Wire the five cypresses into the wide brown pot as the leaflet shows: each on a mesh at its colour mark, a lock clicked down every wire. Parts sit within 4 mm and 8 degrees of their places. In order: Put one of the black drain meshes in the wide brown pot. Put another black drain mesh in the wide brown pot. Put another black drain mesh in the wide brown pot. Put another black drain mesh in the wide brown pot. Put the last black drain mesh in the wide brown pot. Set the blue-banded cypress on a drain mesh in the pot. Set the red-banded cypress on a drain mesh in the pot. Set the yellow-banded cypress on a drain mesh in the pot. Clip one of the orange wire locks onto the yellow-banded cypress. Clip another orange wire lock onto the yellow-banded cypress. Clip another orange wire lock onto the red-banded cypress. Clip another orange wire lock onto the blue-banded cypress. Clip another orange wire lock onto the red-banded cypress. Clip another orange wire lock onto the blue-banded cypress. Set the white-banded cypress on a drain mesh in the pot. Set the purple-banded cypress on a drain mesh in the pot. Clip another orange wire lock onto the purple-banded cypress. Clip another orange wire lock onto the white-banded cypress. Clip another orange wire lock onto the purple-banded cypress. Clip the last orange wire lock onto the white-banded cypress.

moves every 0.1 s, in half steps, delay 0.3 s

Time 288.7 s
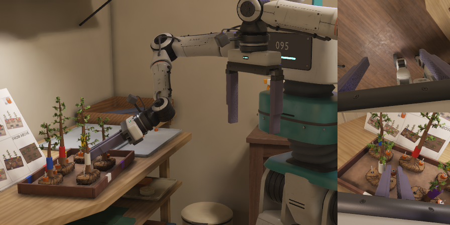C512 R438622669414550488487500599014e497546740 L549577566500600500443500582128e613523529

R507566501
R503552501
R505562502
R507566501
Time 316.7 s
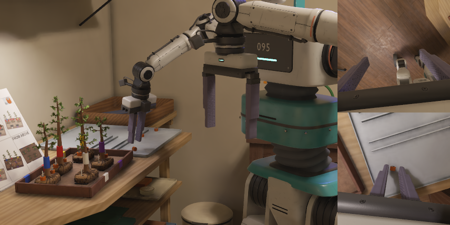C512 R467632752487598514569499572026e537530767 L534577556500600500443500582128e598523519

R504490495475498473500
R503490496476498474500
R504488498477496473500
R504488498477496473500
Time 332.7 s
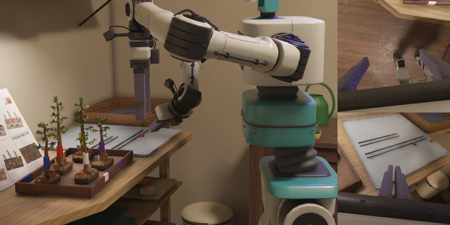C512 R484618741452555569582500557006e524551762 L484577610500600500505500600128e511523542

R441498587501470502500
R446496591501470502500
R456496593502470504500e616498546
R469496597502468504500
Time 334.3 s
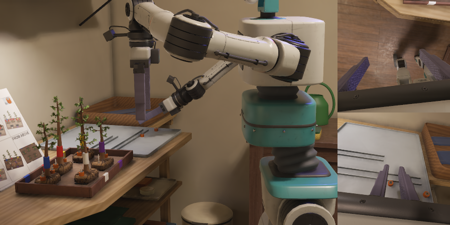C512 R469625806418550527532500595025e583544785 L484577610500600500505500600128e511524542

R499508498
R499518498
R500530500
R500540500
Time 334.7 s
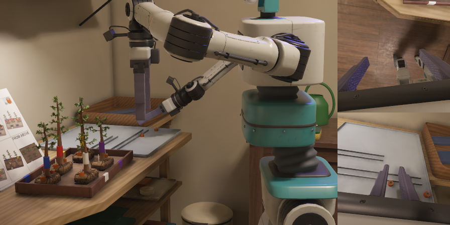C512 R469626806418550528532500595025e582544785 L484577610500600500505500600128e511523542

R500542500
R499536498e471510497
R501524497e485510497
R500512500e494506497
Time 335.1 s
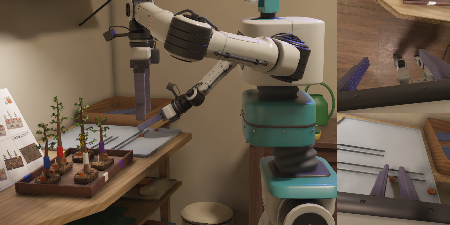C512 R469633806418550528532500595025e577544785 L484577610500600500505500600128e511523542

Re499504498
hold
hold
R500500500498500501475
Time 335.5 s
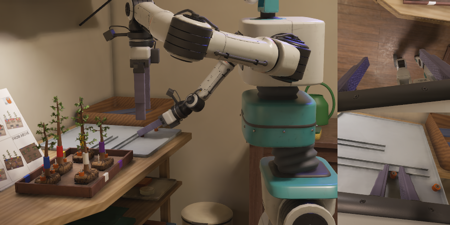C512 R469637806418550528532500595025e573546785 L484577610500600500505500600128e511523542

hold
hold
hold
hold
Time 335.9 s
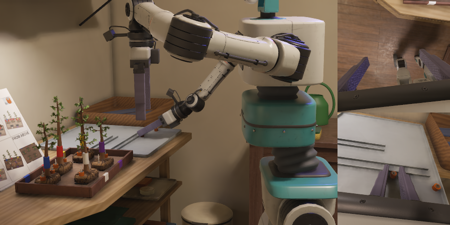C512 R469638806418550528532500595025e573546785 L484577610500600500505500600128e511524542

hold
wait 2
R504478495
R509456486
R519448459
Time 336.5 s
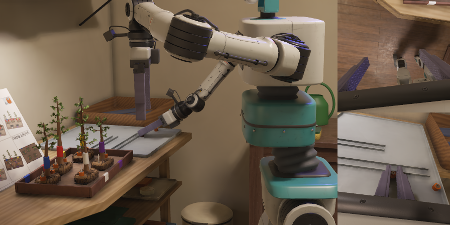C512 R469638806418550528532500595014e573546785 L484577610500600500505500600128e511524542

R527454430500502500500
R527466412501504502500
R523480405503504501500
R520488404500506500500
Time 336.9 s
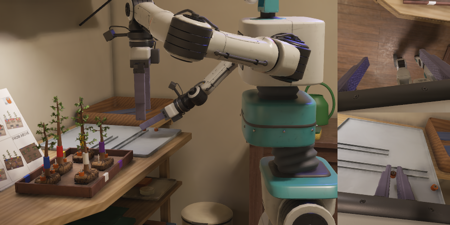C512 R472629799418550528533501594014e580544785 L484577610500600500505500600128e511524542

R515490402500506500500
R509490401500506500500
R507492400500506500500
R500492401500506500500
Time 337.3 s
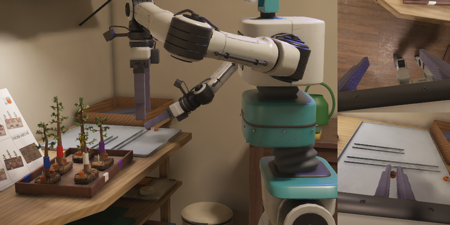C512 R477624778419550532537500593014e583543785 L484577610500600500505500600128e511524542

R494492402500506500500e402530485
R490492402500506500500e390534474
R485490402500506500500e384534463
R483492401500506500500
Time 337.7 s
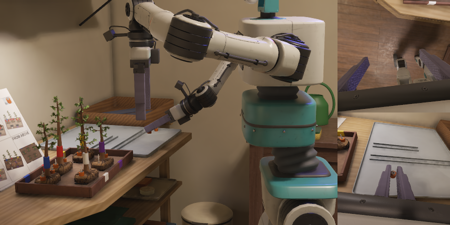C512 R478622755421550535541500591014e570547784 L484577610500600500505500600128e511524542

R477490404500506500500
R474490406500508500500
R467492407500506500500e405536416
R463492407500506500500e414528412
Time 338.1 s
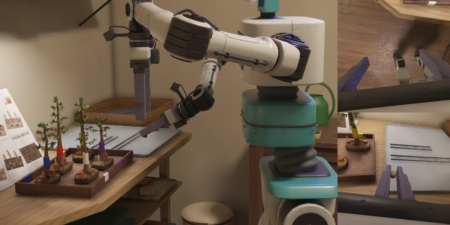C512 R475620733423550539545500589014e545555776 L484577610500600500505500600128e511523542

R458490409500506500500e426524410
R451492410500504500500e438520410
R448494412500504500500e447516410
R442494418498504501500e457510412
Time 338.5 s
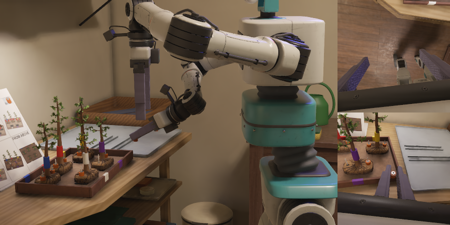C512 R468618712425550543550500587014e524563758 L484577610500600500505500600128e511523542

R436498428498504501500e465504419
R430508446500502500500
R430516469500500500500
R444518493
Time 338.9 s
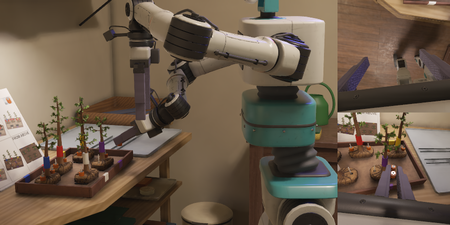C512 R455617694427550547554500584014e512567738 L484577610500600500505500600128e511523542

R462514509
R481508512
hold
hold
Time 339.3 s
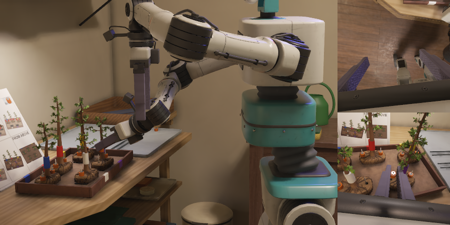C512 R442620688428550548555499583014e508568727 L484577610500600500505500600128e511523542

R500500500
hold
R499504498
R499506498
R500508500
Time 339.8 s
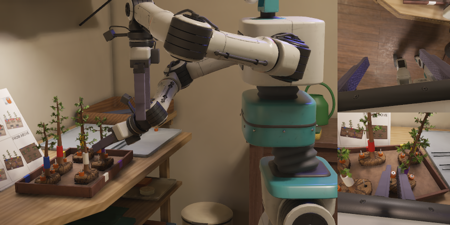C512 R441621689428550547555500584014e508568728 L484577610500600500505500600128e511523542

R500510500
R500512500
R500510500
R500508500
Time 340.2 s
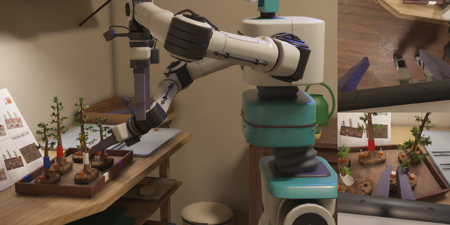C512 R440622689428550547555500584014e508569727 L484577610500600500505500600128e511523542

hold
hold
R500506500
R500516500
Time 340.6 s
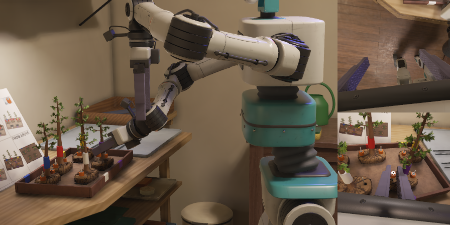C512 R440624689427550547555500584014e509570727 L484577610500600500505500600128e511523542

R500526500e501506493
R502532499
R502532499
R504534498
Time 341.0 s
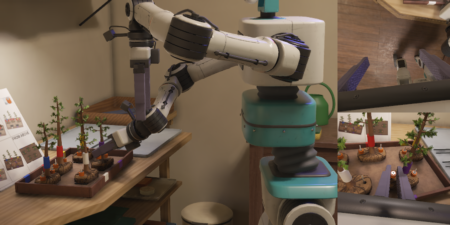C512 R440626689428550547555500584014e509571727 L484577610500600500505500600128e511523542

R505546497
R505554497
R505550497
R505552497
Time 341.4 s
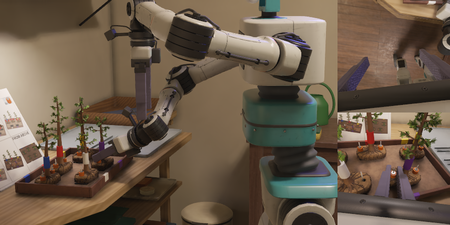C512 R440630689426547549555501583015e510573725 L484577610500600500505500600128e511523542

R505544497
R504534498
R504518498e497490511
R502504499
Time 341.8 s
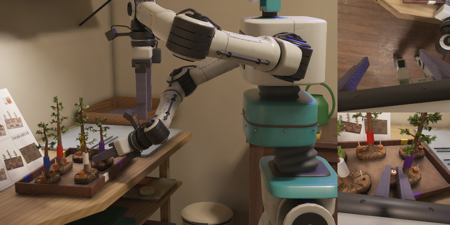C512 R440630689425544550556501583014e510574723 L485577610499600500505500600128e511523542

R502498499
R502494499
hold
hold
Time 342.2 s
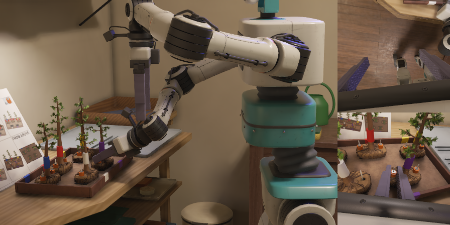C512 R440630689427549548555500584014e509573725 L483577610500600500504500600128e511524542

R502496499500500500510
R502498499500500500506
hold
hold
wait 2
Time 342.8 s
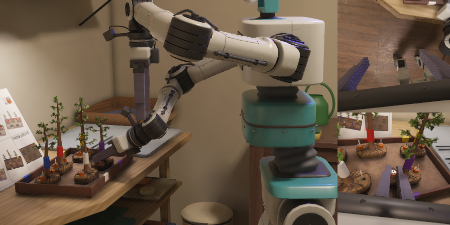C512 R440630689427550547554500584014e509572726 L484577610500600500505500600128e511523542

R498500501
hold
hold
hold
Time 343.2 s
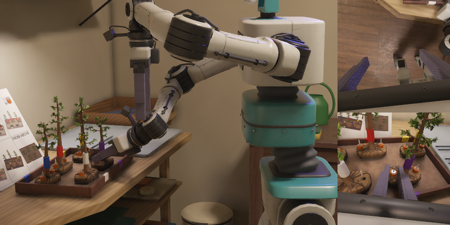C512 R440630689427550547554500584020e509572726 L484577610500600500505500600128e511524542

R518486491
R537470488500502500505
R549462513500506500500
R554462548500510500500e509486543
R546474580500518500500e514486553
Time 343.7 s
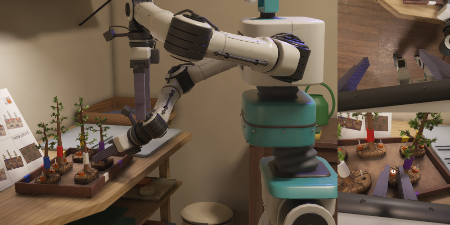C512 R442629688427550547554500584020e509572726 L484577610500600500505500600128e511524542

R536486601500526500500e519492553
R530492606500530500500e523496553
R527494608502532499500e524496551
R525496609502532499500e525494548
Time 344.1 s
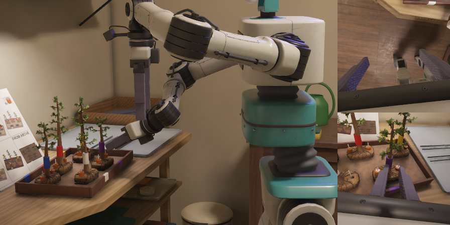C512 R453621697431550552561500579025e511570734 L484577610500600500505500600128e511523542

R524496607500530500500e527492549
R525496604500530500500e527486547
R525496604501532502500e527484543
R525496604501532502500e528484542
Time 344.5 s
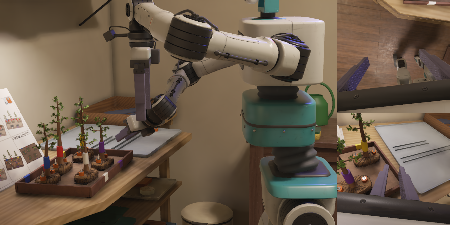C512 R459620721445550567577500563025e517568746 L484577610500600500505500600128e511524542

R525496604502530499500
R525496604502530499500
R525496604500530500500
R525496604500530500500
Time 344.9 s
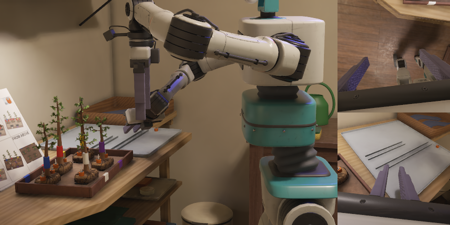C512 R464619745462550578590501543025e523565757 L484577610500600500505500600128e511523542

R526496602500530500500e526480529
R525496600500530500500
R526494602500528500500
R526496602500528500500
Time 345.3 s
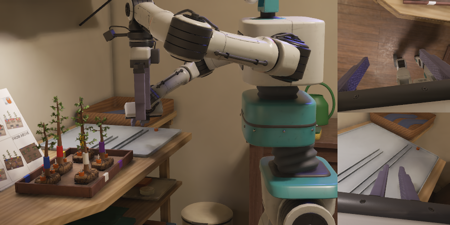C512 R470618769482550585598500521025e531563765 L484577610500600500505500600128e511523542

R525498600500530500500
R525498600500530500500
R526498599500528500500e503490505
R526502599500526500500
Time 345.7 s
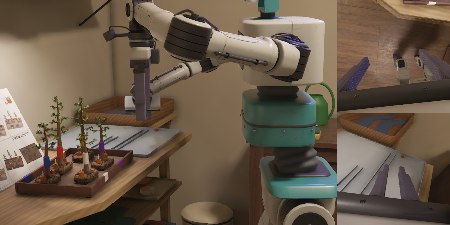C512 R475617791501550587600500498025e536560770 L484577610500600500505500600128e511523542

R523508596500522500500
R520522586500516500500
R517532572501508502500
R511536548
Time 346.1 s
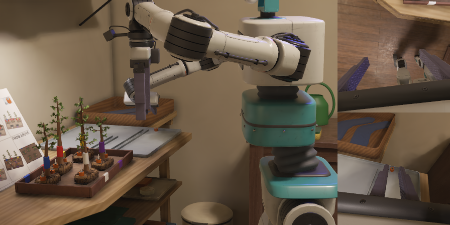C512 R481617814521550584597500476025e537559771 L484577610500600500505500600128e511523542

R506532524
R499520507
R498506501
hold
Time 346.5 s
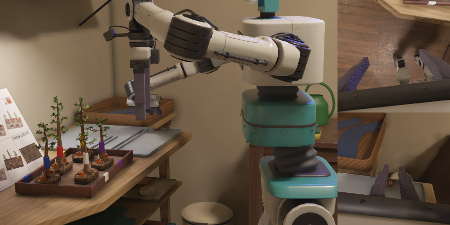C512 R485623830528550582594500467025e536561769 L484577610500600500505500600128e511523542

hold
R500508500
R500518500
R499532498
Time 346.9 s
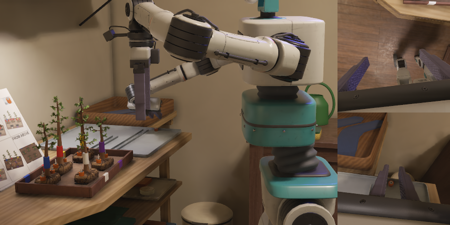C512 R485626831527550582595500468025e536563769 L484577610500600500505500600128e511523542

R500542500
R497542499
R500536500
R500522500
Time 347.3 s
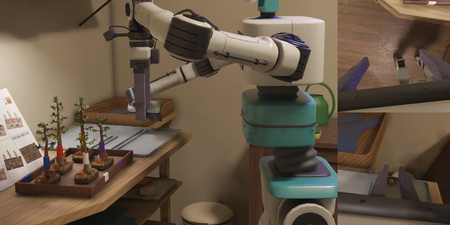C512 R485629831528550582595500468025e535565767 L484577610500600500505500600128e511523542

R500512500
R500504500500500500500
hold
hold
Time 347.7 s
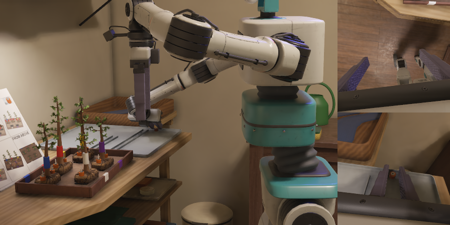C512 R485637831528550582595500468025e532569763 L484577610500600500505500600128e511523542

R500500500500500500475
hold
hold
hold
hold
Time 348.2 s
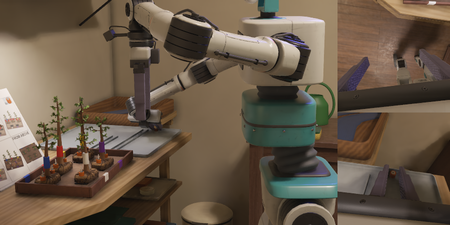C512 R485638831528550582595500468025e532569763 L484577610500600500505500600128e511523542

hold
R498476496e502480512
R496448493
R495422487500494500500
R492410475500488500500
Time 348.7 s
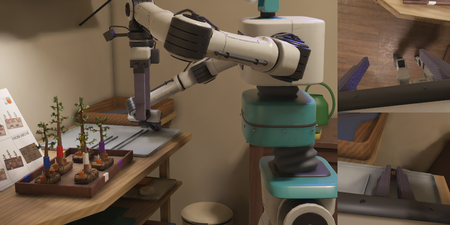C512 R485637831528550582595500468015e532569763 L484577610500600500505500600128e511523542

R489412461500478500500
R485424445501470497500
R482442430502468499500
R479460421500466500500
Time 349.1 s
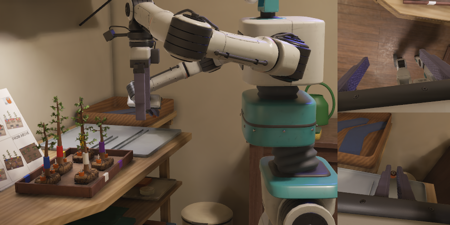C512 R483620826521550584597501475015e538560771 L484577610500600500505500600128e511523542

R478472414500466500500e517482511
R476482411500466500500
R477490408501466497500
R477494408501464497500
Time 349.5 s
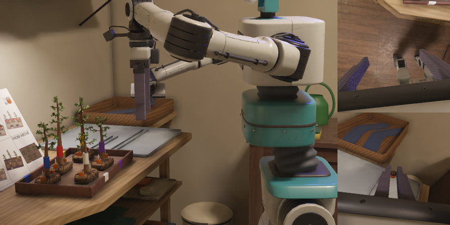C512 R479608810498550586600501502015e547554777 L484577610500600500505500600128e511523542

R477496408500464500500
R479496407500464500500
R478498405500466500500e486500494
R477500404500466500500
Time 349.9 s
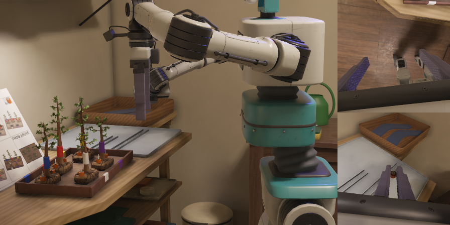C512 R475605790475550583596500529015e549553778 L484577610500600500505500600128e511523542

R477500404500464500500
R480502405499464498500
R480500405500464500500
R480502405500464500500e477506487
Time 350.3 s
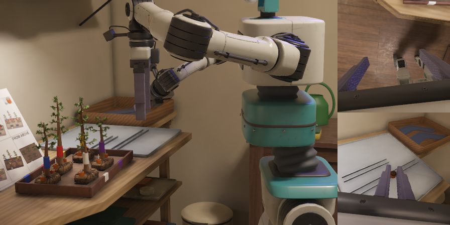C512 R470605768454550574585500553015e546553777 L484577610500600500505500600128e511523542

R482504404498464501500e477504485
R481502402498464501500e477506485
R481504402500464500500e473506482
R481504402500464500500
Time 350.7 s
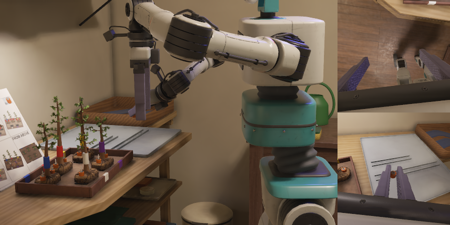C512 R466605747436550558567500574015e542556774 L484577610500600500505500600128e511523542

R481506402500466500500
R483506401500464500500
R484506400499464498500e474504480
R484506400499464498500e474500480
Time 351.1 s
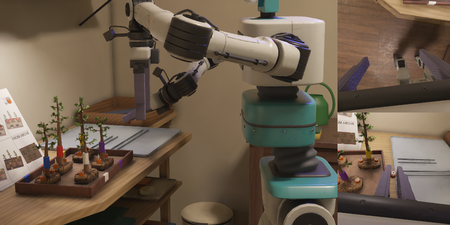C512 R461606725422550538544500590015e536557770 L484577610500600500505500600128e511523542

R483508403500464500500e476502479
R482510404498464501500e476504476
R478512401498466501500e473506474
R476514397500468500500e469510466
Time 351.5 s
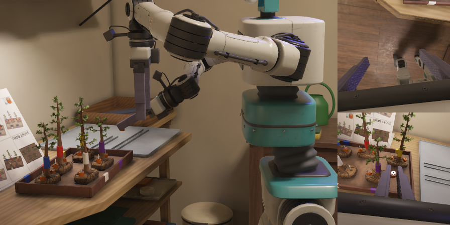C512 R458607702415550516518499598015e529559765 L484577610500600500505500600128e511523542

R465522406500474500500e465514455
R450532420500484500500e463514450
R437540452499492498500e472512458
R431542479e482512469
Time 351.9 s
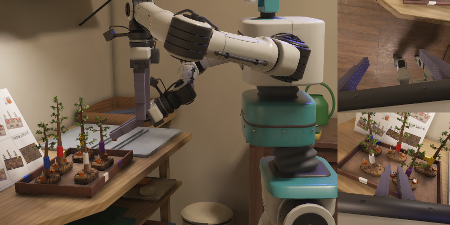C512 R453610680413550495493500600015e523561758 L484577610500600500505500600128e511523542

R443532494e488510477
R461520498e492504484
R480510501
hold
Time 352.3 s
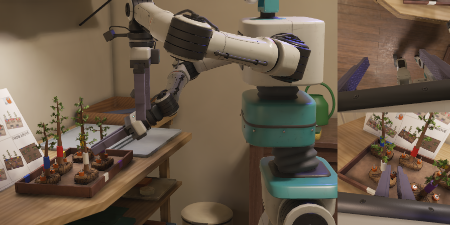C512 R439619671414550490488500599015e516564748 L484577610500600500505500600128e511524542

hold
hold
R498500501
R500502500
R500506500
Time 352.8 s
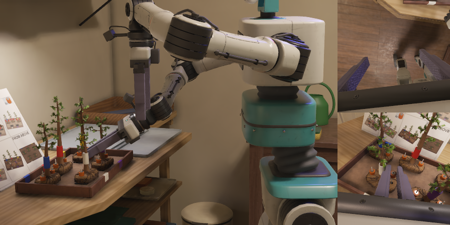C512 R435621670414550490488500599015e515565746 L484577610500600500505500600128e511523542

R500510500
R500510500
R500510500
R500508500
R500508500
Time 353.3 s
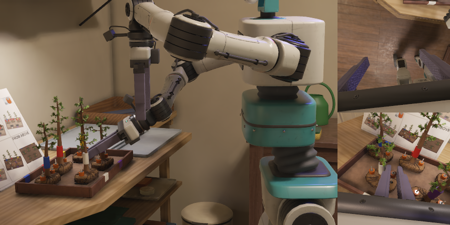C512 R435622671414550490488500599015e515565746 L484577610500600500505500600128e511523542

hold
hold
hold
R503506501
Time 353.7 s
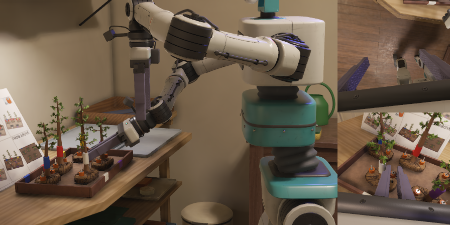C512 R435624670414550490488500599015e515566745 L484577610500600500505500600128e511523542

R503516501
R503528501
R503534501
R503534501
